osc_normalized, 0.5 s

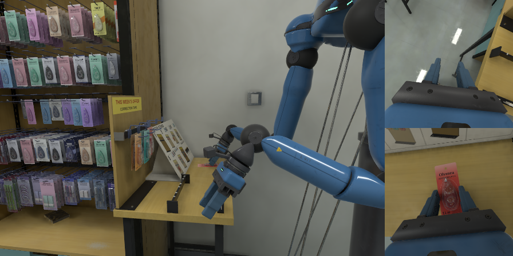R 460 -506 23, 54 6 -84, 11 -99 0, 47. L 430 195 117, 55 14 -82, 24 -97 0, 40. Base. Camera 384 719 410, 15 -98 -14, -99 -15 -2

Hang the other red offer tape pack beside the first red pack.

[0.002, -0.001, -0.015, 0.000, 0.000, 0.000, 0.84, 0.000, 0.000, 0.000, 0.000, 0.000, 0.000, 0.15, 0.000, 0.000, 0.000]
